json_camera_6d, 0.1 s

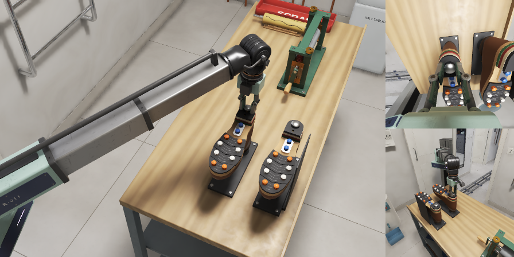R 178 -72 1375, 1 66 75, 86 37 -34, 26. Base. Camera 1210, -1 -66 -75
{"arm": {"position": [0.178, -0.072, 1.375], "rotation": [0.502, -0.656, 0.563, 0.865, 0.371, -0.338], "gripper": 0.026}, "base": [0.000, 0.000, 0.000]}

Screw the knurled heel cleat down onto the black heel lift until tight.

{"arm": {"position": [0.178, -0.073, 1.374], "rotation": [-0.165, -0.743, 0.649, 0.986, -0.132, 0.100], "gripper": 0.041}, "base": [0.000, 0.000, 0.000]}
